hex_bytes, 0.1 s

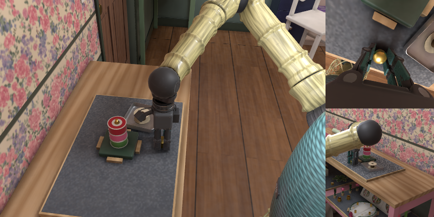R 13 687 628, 0 100 -1, -1 1 100, 31. Camera 730, 2 66 75, 100 -2 0

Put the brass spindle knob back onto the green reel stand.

8008017F98047FF7F0C63
